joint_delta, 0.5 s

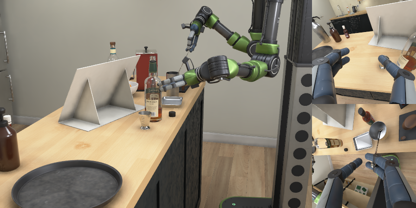R joints 11 -8 135 66 -96 116, 435 -127 1193, 29 39 -88, -18 -88 -45, 6, tips 0 -13 145, 12 11 146, -12 10 146. L joints 51 0 103 66 -99 11, 524 450 1127, 94 0 -33, -9 -96 -26, 68, tips 0 43 145, 12 -42 147, -12 -42 146. Torso joints 814. Base. Camera 414 1875 1491, 10 -95 -29, -100 -10 -1

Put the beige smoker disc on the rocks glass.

R500500500500500500526t500488500i500514500m500513500 L500500500500500500501t500500500i500499500m500500500 B500500500
